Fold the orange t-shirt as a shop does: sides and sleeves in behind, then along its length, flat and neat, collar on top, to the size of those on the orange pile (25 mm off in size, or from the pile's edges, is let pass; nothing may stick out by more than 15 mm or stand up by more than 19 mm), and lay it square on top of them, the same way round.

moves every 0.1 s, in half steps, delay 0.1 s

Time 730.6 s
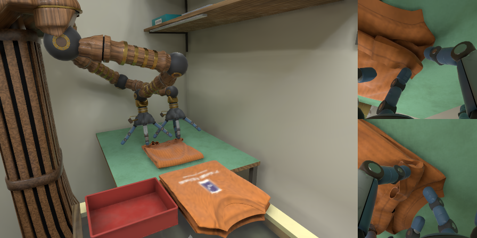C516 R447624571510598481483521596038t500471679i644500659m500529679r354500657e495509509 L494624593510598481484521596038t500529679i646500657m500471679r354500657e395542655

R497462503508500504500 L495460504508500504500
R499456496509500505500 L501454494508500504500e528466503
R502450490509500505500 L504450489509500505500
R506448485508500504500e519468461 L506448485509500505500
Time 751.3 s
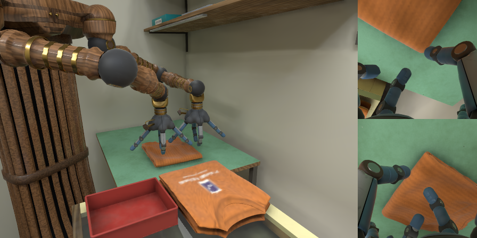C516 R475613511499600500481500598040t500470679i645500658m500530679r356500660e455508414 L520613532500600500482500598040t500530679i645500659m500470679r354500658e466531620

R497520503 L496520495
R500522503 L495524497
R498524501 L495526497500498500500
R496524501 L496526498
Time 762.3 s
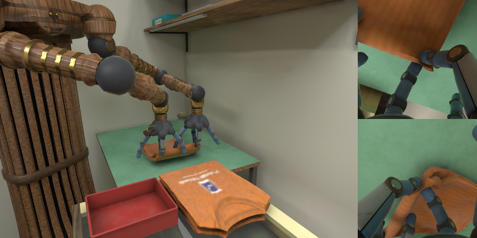C516 R475615510499600503480497598002t500499677i615500677m500521676r385500677e454510412 L519615533499600503481497598003t500521677i616500677m500498677r376500674e466531620

R494458505497500500500e508472509 L495456504
R494458505 L495460504497500500500
R494462505499500498500 L497462503
R495466504497500500500 L497466503
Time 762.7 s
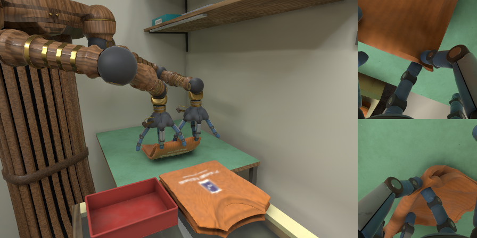C516 R474606511499600502481498598002t500499677i615500677m500521676r385500677e455504412 L519607534500600501481499598003t500521677i616500677m500498677r376500674e465528622

R495470504497500500500 L497468503499500498500
R497480503 L494478502
R497490500
hold
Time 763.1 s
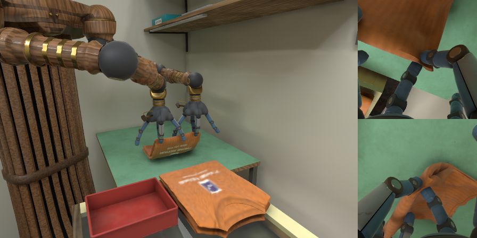C516 R474601512500600500480500598002t500499677i615500677m500521676r385500677e456502413 L519601535500600500481500598003t500521677i616500677m500498677r376500674e464526624

hold
hold
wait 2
R494498499 L497498497
hold
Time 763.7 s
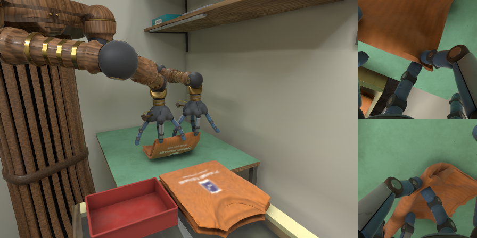C516 R474601512500600500481500598002t500499677i615500677m500521676r385500677e456502413 L519601535500600500481500598003t500521677i616500677m500498677r376500674e464526623

L497498497
hold
hold
R496490501 L496488501
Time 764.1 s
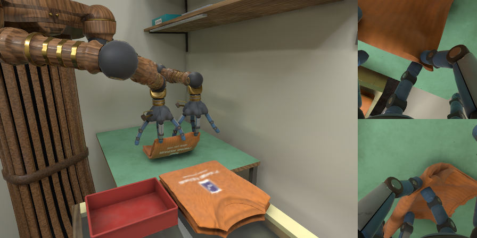C516 R474601512500600500480500598002t500499677i615500677m500521676r385500677e456502413 L519601534500600500481500598003t500521677i616500677m500498677r376500674e464526623

R494480502 L494478502
R495474504e504482507 L495474504
R494474505 L495474504
R494472505 L495472504
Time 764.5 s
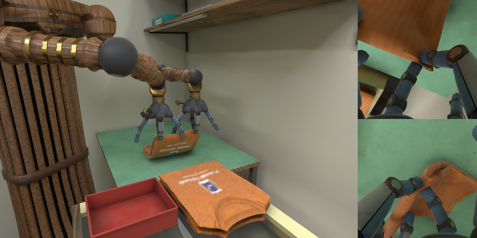C516 R473597513500600500481500598002t500499677i615500677m500521676r385500677e456499414 L518597535500600500481500598003t500521677i616500677m500498677r376500674e464524624

R494472505 L495470504
R495470504 L495470504
R495470504 L495470504
R494468505 L495466504
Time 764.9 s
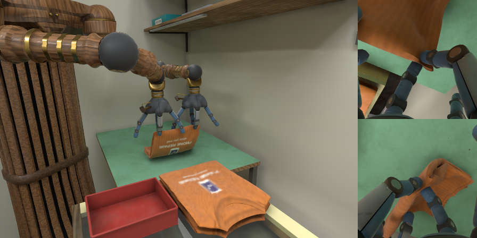C516 R473590514500600500481500598002t500499677i615500677m500521676r385500677e456496414 L518590536501600500481500598003t500521677i616500677m500498677r376500674e464521626

R494466505e503478510 L495466504
R494466505 L495466504
R494464505 L495464504e504480505
R494464505 L494464502e505480503
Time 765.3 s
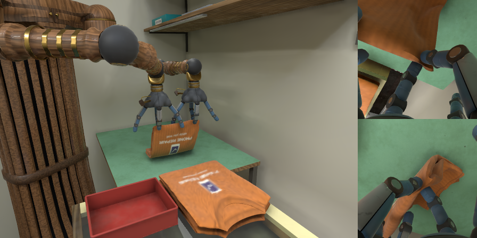C516 R472583516500600500480500598002t500499677i615500677m500521676r385500677e457491414 L517583537501600500481500598003t500521677i616500677m500498677r376500674e464517627

R495462504 L495462504e505478503
R495462504 L495462504
R495462504 L495462504
R495462504 L496460501
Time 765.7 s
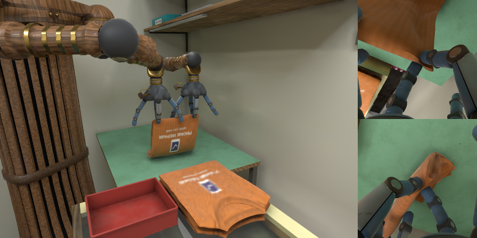C516 R472575517500600500481500598002t500499677i615500677m500521676r385500677e457487414 L517575538501600500481500598003t500521677i616500677m500498677r376500674e465513628

R494462502 L496460501
R496460501 L496458501
R496458501e500474503 L496458501
R494458502 L496458501
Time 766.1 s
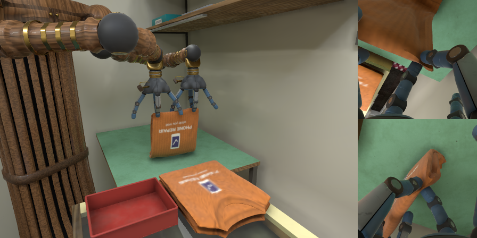C516 R471567517500600500481500598002t500499677i615500677m500521676r385500677e457483414 L517567539501600500481500598003t500521677i616500677m500498677r376500674e466508629

R494456502 L494458502e506474501
R496456501 L494456502e504472502
R494458499 L496456501e506472501
R494458499 L494458499e507456502
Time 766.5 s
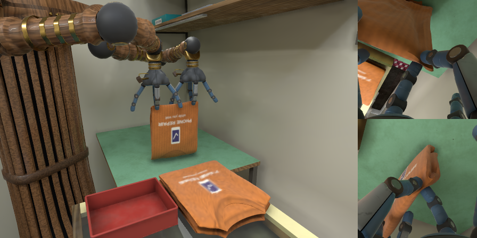C516 R471558518500600500481500598002t500499677i615500677m500521676r385500677e457477414 L516558539501600500481500598003t500521677i616500677m500498677r376500674e466502629

R494456499 L494458499e504434507
R494458499 L494456499e504446502
R494458499 L494456499e503468500
R494458499 L496458498498500501500e503480500
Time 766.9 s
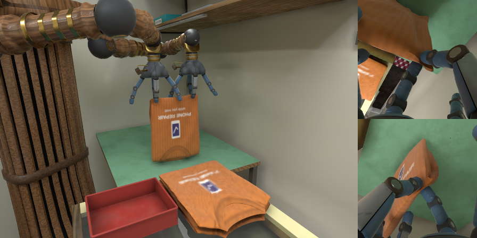C516 R470549518500600500480500598002t500499677i615500677m500521676r385500677e456472414 L516549539501600500481500598003t500521677i616500677m500498677r376500674e467491630

R495462497497500500500 L497460497e504480499
R498458494 L499458493
R498458488 L497460490499500498500
R499460483499500498500 L497460484
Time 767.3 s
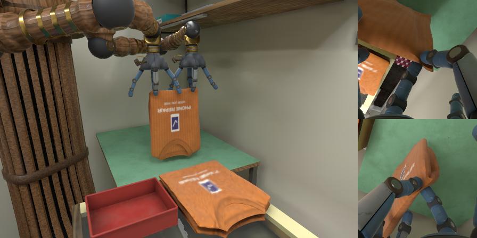C516 R470540516500600499480501598002t500499677i615500677m500521676r385500677e455468414 L516540538501600499480501598003t500521677i616500677m500498677r376500674e468486630

R499460483 L499458480497500500500
R493502498500500500500 L493496498500500500500
hold
hold
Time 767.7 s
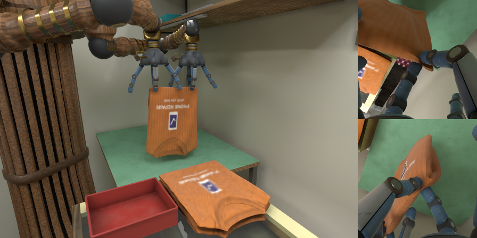C516 R471539516500600499480501598002t500499677i615500677m500521676r385500677e455468413 L515541538500600499481501598003t500521677i616500677m500498677r376500674e468486630

hold
L497496497
L496500498
L496506498
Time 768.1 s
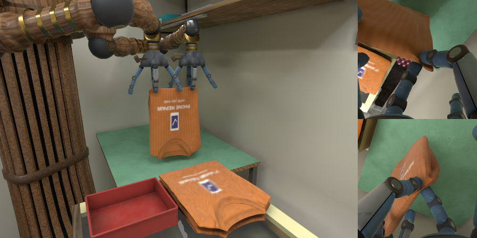C516 R471539516500600499481501598002t500499677i615500677m500521676r385500677e455468413 L515541538500600499481501598003t500521677i616500677m500498677r376500674e468486630

L493514498
L494516499
hold
hold
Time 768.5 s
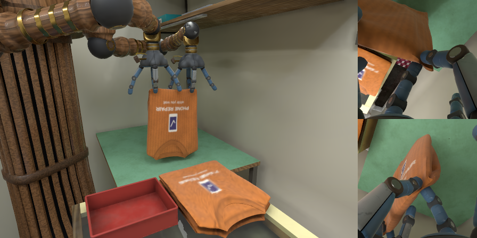C516 R471539516500600499481501598002t500499677i615500677m500521676r385500677e455468413 L514544537500600499481501598003t500521677i616500677m500498677r376500674e468489630

hold
hold
L496498498
hold
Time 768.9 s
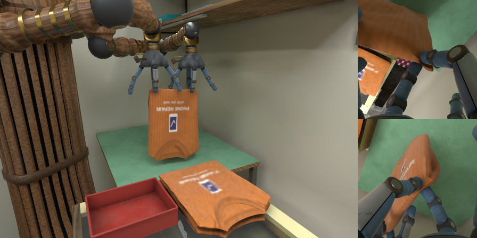C516 R471539516500600499480501598002t500499677i615500677m500521676r385500677e455468413 L514544538500600499481501598003t500521677i616500677m500498677r376500674e468489630

hold
hold
hold
hold
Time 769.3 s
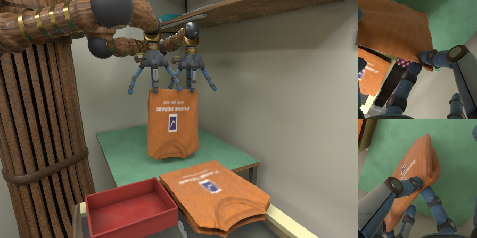C516 R471539516500600499480501598002t500499677i615500677m500521676r385500677e455468413 L514544538500600499481501598003t500521677i616500677m500498677r376500674e468489630

hold
hold
hold
hold
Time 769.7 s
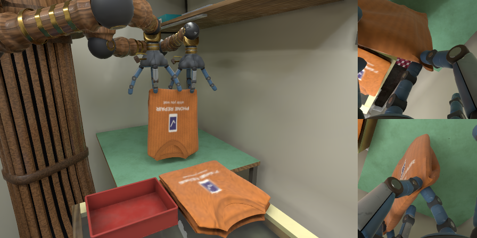C516 R471539516500600499480501598002t500499677i615500677m500521676r385500677e455468413 L514544538500600499481501598003t500521677i616500677m500498677r376500674e468489630

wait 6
R498506491497500497500 L500498490496500498500
R500514482492500494500 L503502482491500495500
R502516477489500493500 L507502476489500493500
R502514477488500495500 L505502475488500495500
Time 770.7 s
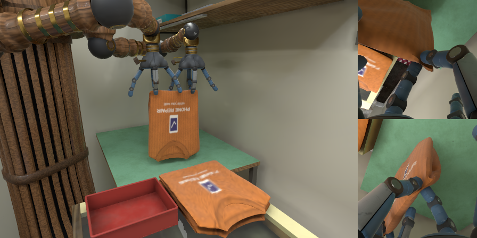C516 R471542513503600494481506598002t500499677i615500677m500521676r385500677e455467413 L516544534503600494481506598003t500521677i616500677m500498677r376500674e467492630

R502514475488500495500 L506502472486500493500
R503510472486500493500 L507500471485498491500
R504506471485500491500 L507498471485498491500
R504502471485500491500 L506498469485500491500
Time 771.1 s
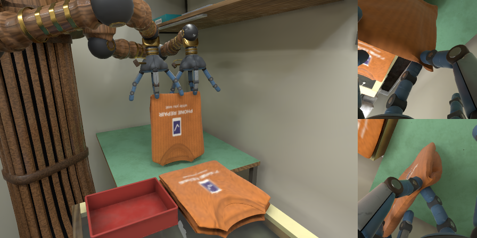C516 R473545506508598484481517597002t500499677i615500677m500521676r385500677e455466414 L518545528508598484480518597003t500520677i616500677m500498677r376500674e467498630

R505496468484500493500e497478513 L507494468484500493500
R506492466484500493500 L509492467484500493500
R509488467482500491500 L509488467482500491500
R509486464482500491500 L509486464482500491500e496526498
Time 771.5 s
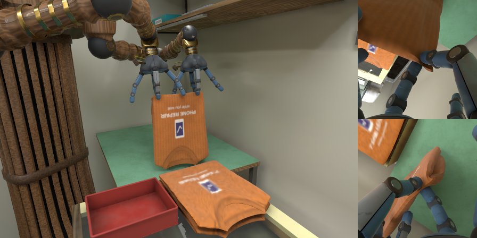C516 R476544499514595473483530594002t500499677i615500677m500520676r385500677e454461416 L521544520513595472482530594003t500520677i616500677m500498677r376500674e466504629

R508482462482500491500 L508484462482500491500
R508482462482500491500 L507482461482500491500
R509482461481500492500 L508480462481500490500
R509482461480500491500 L509480461481500490500
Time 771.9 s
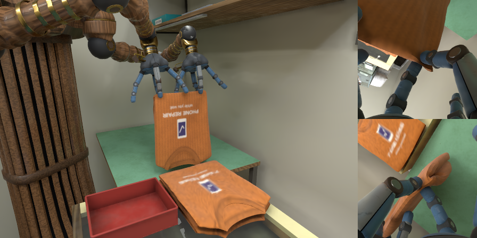C516 R479540490519590460485543589002t500499677i615500677m500520676r385500677e453456417 L524540512519590460484543589002t500520677i616500677m500498678r376500674e466510628

R508480462482500491500e495474512 L509482461482500491500
R508480462484500493500e494474508 L508482460484500493500
R508480460486500493500 L508480460484500493500
R508480460486500493500 L508478460486500493500
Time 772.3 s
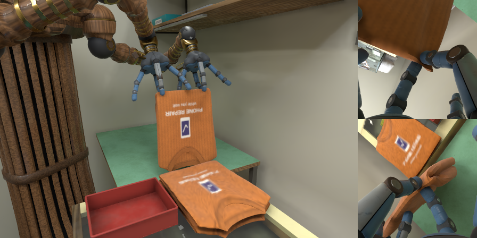C516 R481536482524583450487554583002t500499677i615500677m500520676r385500677e451450416 L527536503524583449487554583002t500520677i616500677m500498678r376500674e467516625

R508478460488500495500 L508476460489500493500
R509476461488500495500 L507476461489500493500
R508476460488500495500 L507478461488500495500
R507480461488500495500 L508478462488500495500
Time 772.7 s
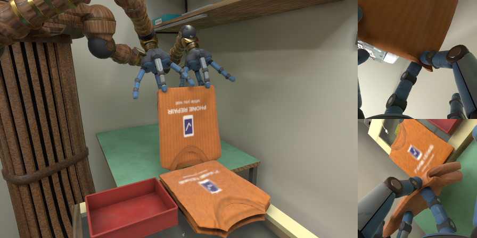C516 R484531473528577443489561578002t500499677i615500677m500520676r385500677e450447414 L529531494527578443489561578002t500520677i616500677m500498678r376500674e472518621

R508482462489500493500e493482495 L509480461486500493500e513514484
R509484461489500493500e492482494 L509484461489500493500
R508488460492500496500e492488491 L508488462491500495500
R508492460493500498500 L508490460492500496500
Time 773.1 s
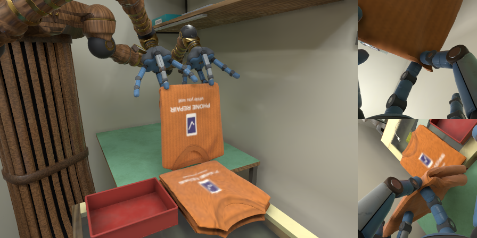C516 R487528464530572438492567574002t500499677i615500677m500520676r385500677e447443411 L532528486530572437492567573002t500519677i616500677m500497678r376500674e475520618

R509492461 L511492460
R511492463 L509494461
R509494461499500498500 L508494462
R508494462 L509492464
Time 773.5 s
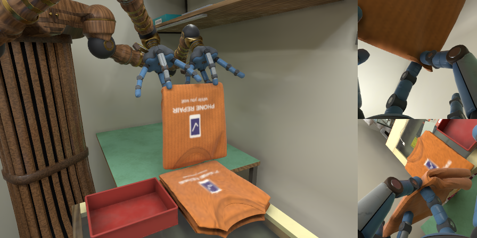C516 R490527456531571436492569572002t500499677i615500677m500520676r385500677e445441405 L535527477530571436492569572002t500519676i616500677m500497678r376500674e482520612

R508494465 L510492465499500498500
R509494467 L509494467
R509496467499500498500 L507496468
R507496468e492494484 L507496468
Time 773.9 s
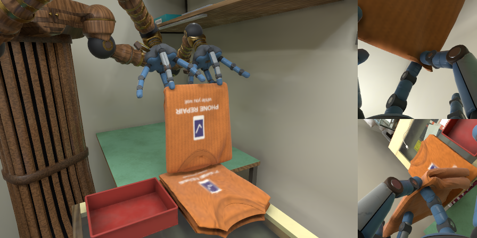C516 R493526448531570436493569572002t500499677i615500677m500520676r385500677e443441399 L538526470530570436492569572002t500519676i616500677m500497678r376500674e488518606

R509498470e492494484 L509496470499500498500
R507496471 L507496471
R507496474 L507496474
R505496478 L505496475
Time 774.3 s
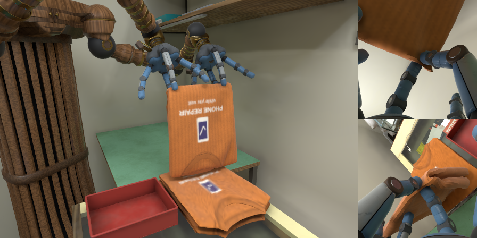C516 R495526442531570436493569572002t500499677i615500677m500520676r385500677e441439395 L540526464530570435493569572002t500519676i616500677m500497678r376500674e492517601

R501498486 L501498486499498498500
Le502498499
L494498499499500498500
L496496501
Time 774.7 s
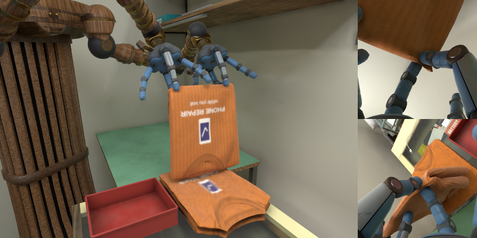C516 R496526440532570436493569572002t500499677i615500677m500520676r385500677e441439394 L541526462531569435493570571002t500519676i616500677m500497678r376500674e493517600

hold
hold
hold
hold
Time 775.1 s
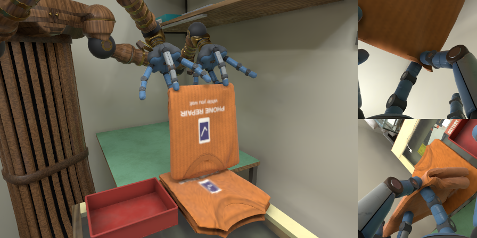C516 R496526440532570436493569572002t500499677i615500677m500520676r385500677e441439394 L541526462531569435493570571002t500519676i616500677m500497678r376500674e493517600

hold
hold
hold
hold
